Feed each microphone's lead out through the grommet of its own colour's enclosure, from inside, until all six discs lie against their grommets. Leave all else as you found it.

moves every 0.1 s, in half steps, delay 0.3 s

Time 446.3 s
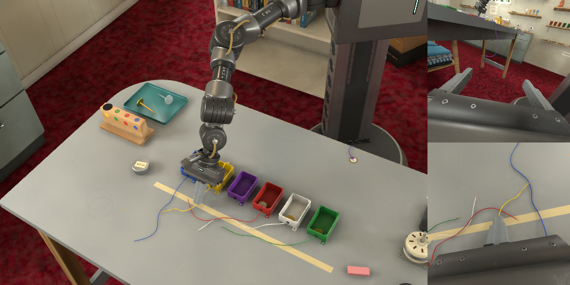C547 R465800464471585456416500554000e494721552 L668832522401513507507503600110e751772567

R494500490496500501500
R493500488496500501500
R493500488497500503500
R494498490
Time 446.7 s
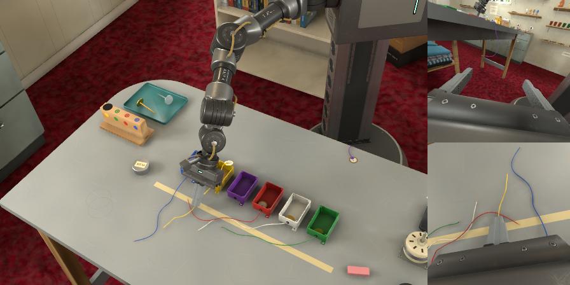C547 R463800462470584454416500554000e495722551 L668832522401513507507503600110e751772567

R492498490496500501500
R492498490496500501500
R492500490496500501500
R494500490497500503500
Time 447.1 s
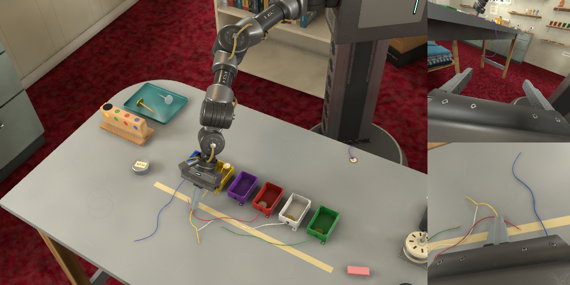C547 R462800460469582453416499554000e497723550 L668832522401513507507503600110e751772567

R496500489495500504500
R493498488495500504500
R491498488494500502500
R493498488494500502500
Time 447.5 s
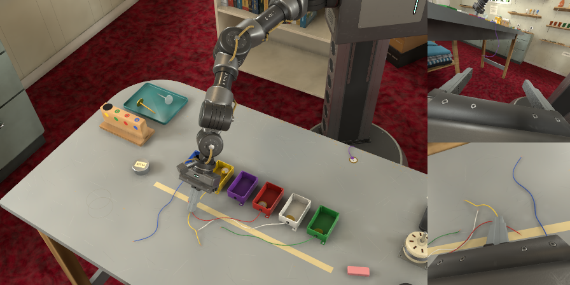C547 R461800457467581451416499554000e498724549 L668832522401513507507503600110e751772567

R494500490494500502500
R494498490493500505500
R492498490493500505500
R494498490495500504500
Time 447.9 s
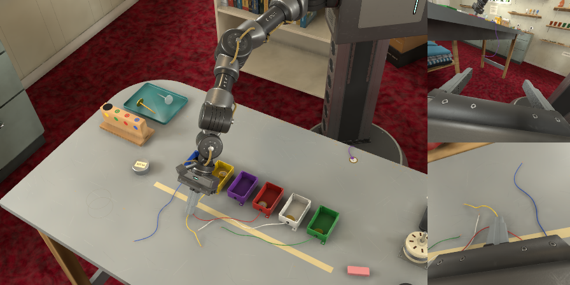C547 R459800455466578448416500554000e498725548 L668832522401513507507503600110e751772567

R493500488495500504500
R495500487493500505500
R494500490493500503500
R492498490494500502500
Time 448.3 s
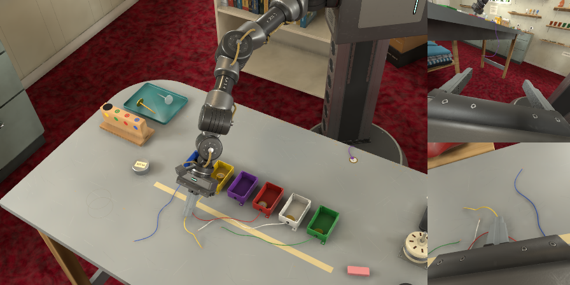C547 R457800453464575445416499554000e499726548 L668832522401513507507503600110e751772567

R492498490495500504500
R493498488493500505500
R493500488493500505500
R494500490493500503500
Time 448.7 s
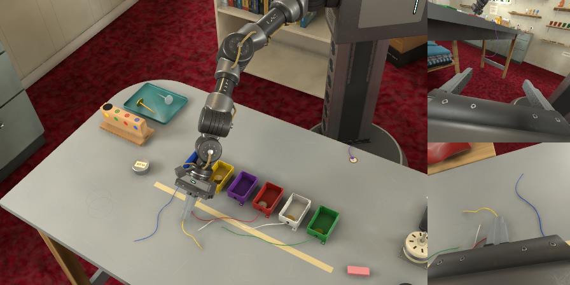C547 R456800450462572442416500554000e499728547 L668832522401513507507503600110e751772567

R494500490494500502500
R492498490495500504500
R494498490495500504500
R494500491495500504500
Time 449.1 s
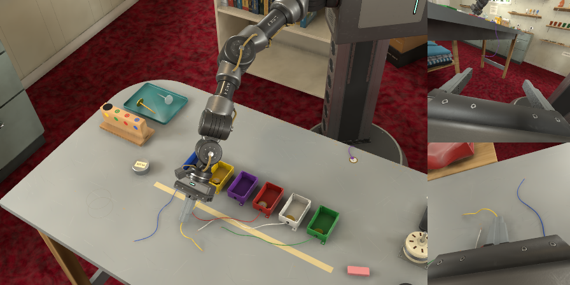C547 R455800448460568438416500554000e500730547 L668832522401513507507503600110e751772567

R497500493494500502500
R495500493
R495500493496500501500
R497498493497500503500
